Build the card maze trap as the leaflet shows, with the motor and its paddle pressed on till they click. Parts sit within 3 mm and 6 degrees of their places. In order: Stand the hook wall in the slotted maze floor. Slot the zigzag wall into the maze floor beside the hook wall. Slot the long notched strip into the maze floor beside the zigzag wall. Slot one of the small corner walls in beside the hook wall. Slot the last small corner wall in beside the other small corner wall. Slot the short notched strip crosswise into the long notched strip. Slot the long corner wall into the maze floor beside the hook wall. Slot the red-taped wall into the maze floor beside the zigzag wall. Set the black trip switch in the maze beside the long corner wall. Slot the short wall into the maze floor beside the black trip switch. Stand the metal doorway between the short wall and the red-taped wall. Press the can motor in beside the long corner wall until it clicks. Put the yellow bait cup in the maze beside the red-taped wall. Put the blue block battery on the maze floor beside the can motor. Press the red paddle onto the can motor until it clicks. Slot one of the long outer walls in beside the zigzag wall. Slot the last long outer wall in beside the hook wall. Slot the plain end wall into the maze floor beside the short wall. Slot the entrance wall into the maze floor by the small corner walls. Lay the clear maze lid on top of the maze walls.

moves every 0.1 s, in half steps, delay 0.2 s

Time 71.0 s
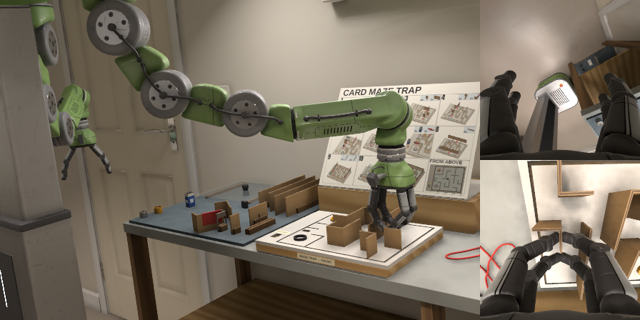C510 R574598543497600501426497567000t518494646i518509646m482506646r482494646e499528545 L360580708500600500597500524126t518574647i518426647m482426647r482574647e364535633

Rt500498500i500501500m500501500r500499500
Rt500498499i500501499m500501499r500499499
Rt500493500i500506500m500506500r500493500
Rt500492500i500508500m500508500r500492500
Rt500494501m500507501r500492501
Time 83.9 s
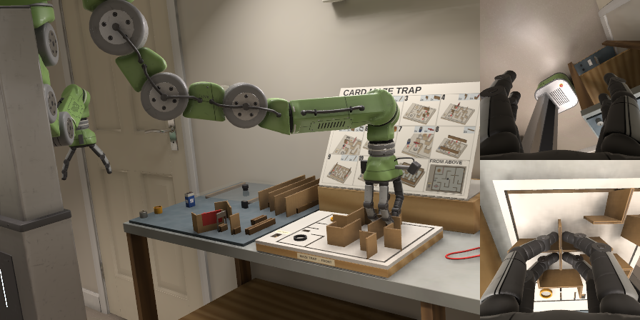C510 R574598558499600498433498426006t518490646i518512647m482511647r482490646e499524553 L360580708500600500597500524126t518574647i518426647m482426647r482574647e364535633

Rm500502500
hold
hold
R498490499
R498468499
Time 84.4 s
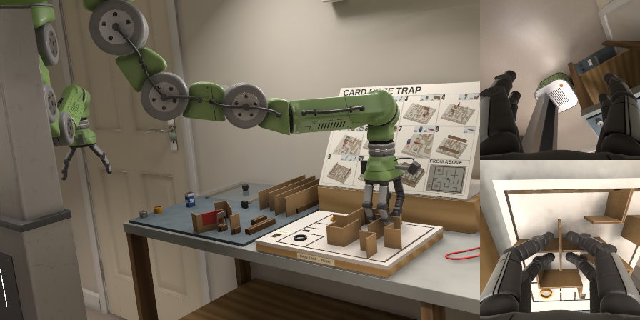C510 R574598558499600498433498426017t518484646i518517647m482516647r482483646e499524553 L360580708500600500597500524126t518574647i518426647m482426647r482574647e364535633

R486450508500502500500
R459446532500506500500
R431458555499510502500
R411476571499514502500
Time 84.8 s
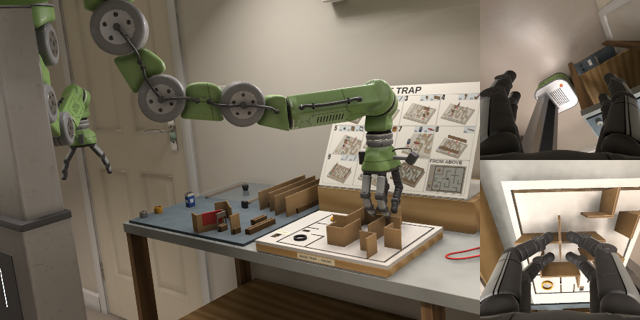C510 R571590561500600498432498427017t518484646i518517647m482516647r482483646e494524554 L360580708500600500597500524126t518574647i518426647m482426647r482574647e364535633

R401492580500518500500e423520522 Le499502502
R398500582502520501500
R400500581501522503500
R399502580501524503500
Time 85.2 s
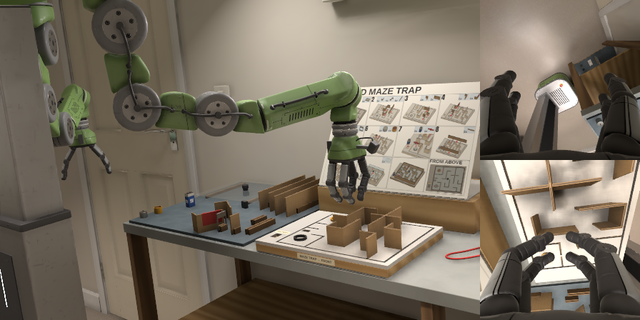C510 R552587577501600498424499435017t518484646i518517647m482516647r482483646e477528558 L360580708500600500597500524126t518574647i518426647m482426647r482574647e364535633

R399500580501526503500
R399502580502526501500
R398500578502526501500
R395500578502526501500
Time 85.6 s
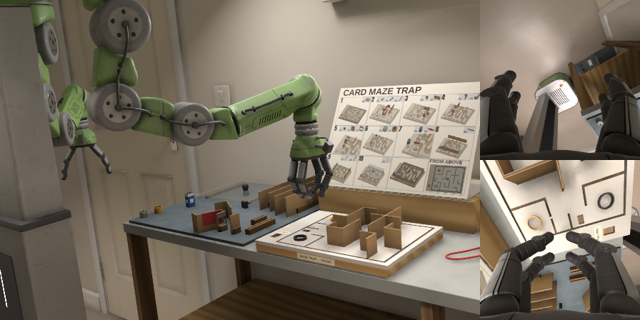C510 R531587594500600498413499450017t518484646i518517647m482516647r482483646e463533560 L360580708500600500597500524126t518574647i518426647m482426647r482574647e364535633

R394500576502524501500
R394502573501524503500
R394502573501524503500
R393502570502522501500
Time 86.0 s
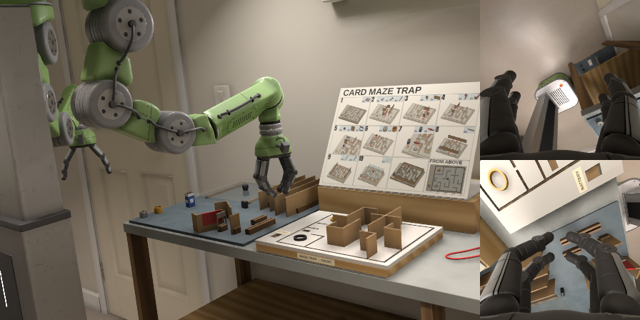C510 R510587610500600498406500466017t518484646i518517647m482516647r482483646e453537560 L360580708500600500597500524126t518574647i518426647m482426647r482574647e364535633

R394506568503520502500
R402514562502516501500
R420522551502512501500
R450534531502508501500
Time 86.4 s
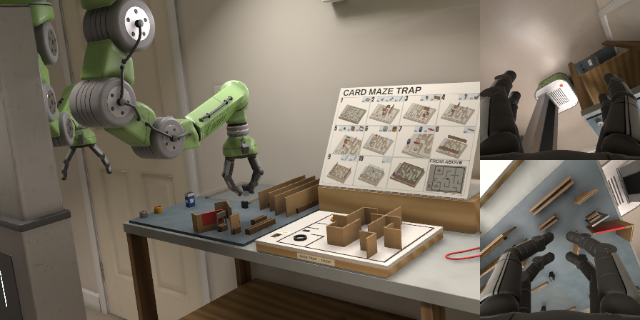C510 R488588625501600499402500480017t518484646i518517647m482516647r482483646e447540561 L360580708500600500597500524126t518574647i518426647m482426647r482574647e364535633

R476534514
R491520504
hold
R499500497
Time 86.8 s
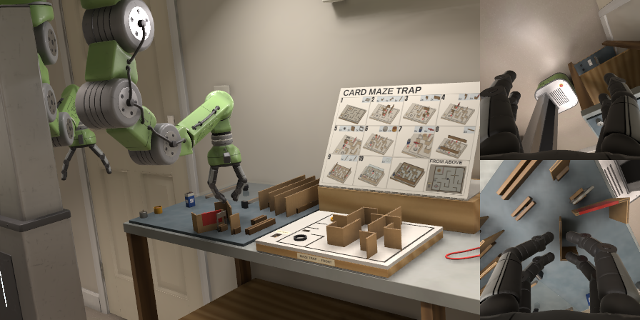C510 R481594629500600499401500483017t518484646i518517647m482516647r482483646e446543562 L360580708500600500597500524126t518574647i518426647m482426647r482574647e364535633

hold
hold
hold
hold
hold
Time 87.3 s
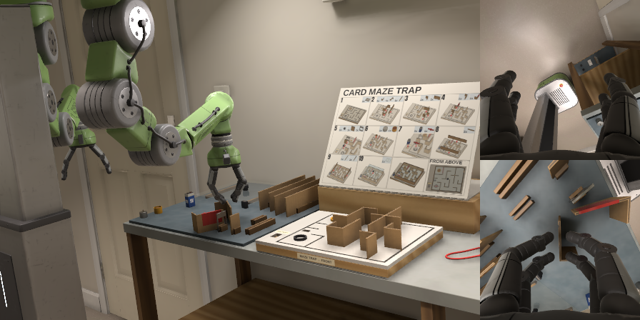C510 R481594629500600499401500483017t518484646i518517647m482516647r482483646e446543562 L360580708500600500597500524126t518574647i518426647m482426647r482574647e364535633

R502500497
hold
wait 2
R500512496t500504500i500495500m500495500r500504500e501518498
R499526495502502501500i500494500e498522496
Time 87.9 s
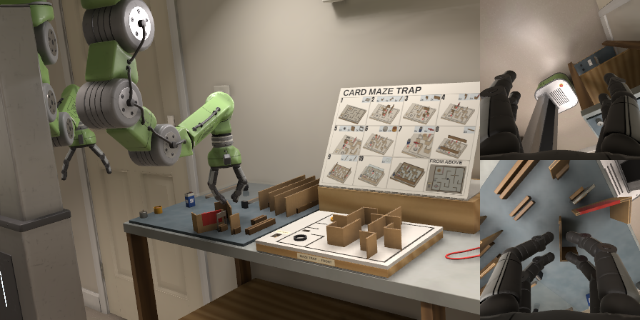C510 R481594629500600500401500483017t518484646i518517647m482516647r482483646e446543562 L360580708500600500597500524126t518574647i518426647m482426647r482574647e364535633

R499528495t500504500m500495500r500504500
R498518496t500504501i500494500m500495500r500504501
R499510497t500504501i500494500m500495500r500504501
R499504497t500505500i500494500m500495500r500505500
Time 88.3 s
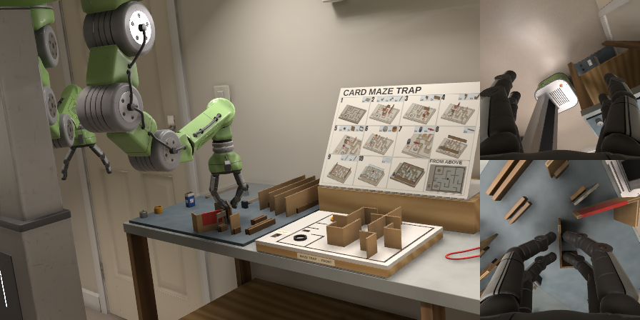C510 R481599629500600500401500484006t518488647i518511647m482511647r482487646e445546561 L360580708500600500597500524126t518574647i518426647m482426647r482574647e364536633

Rt500506500i500495500m500494500r500506500
Rt500501499i500499499m500499499r500506499
Rt500513493i500481490m500483491r500517491
Rt500524485i500466477m500467478r500532479
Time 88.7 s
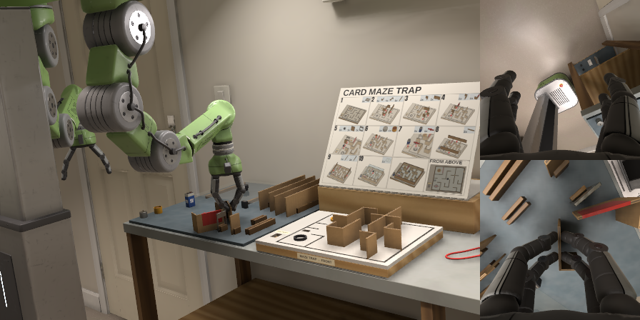C510 R481600629500600500401500484001t518491648i518508648m482508647r482491648e445546561 L360580708500600500597500524126t518574647i518426647m482426647r482574647e364536633

Rt500532479i500457466m500458467r500541468
Rt500530480r500539470
R498496499
R498482499m500459469
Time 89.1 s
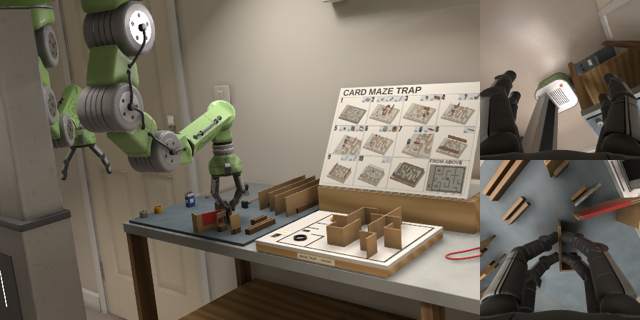C510 R481600629500600500401500484000t518494646i518507646m482506646r482493646e445546561 L360580708500600500597500524126t518574647i518426647m482426647r482574647e364536633

R499464497
R501434498
R507414495
R537418475500508500500
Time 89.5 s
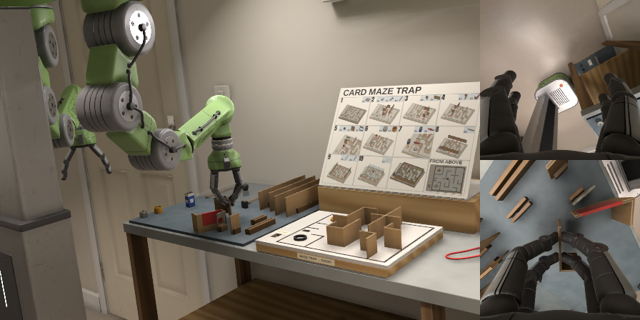C510 R481593629500600500401500484000t518494646i518507646m482506646r482493646e446544562 L360580708500600500597500524126t518574647i518426647m482426647r482574647e364536633

R572438454498518499500
R600464438497528501500
R613486431499534502500
R615498420500540500500
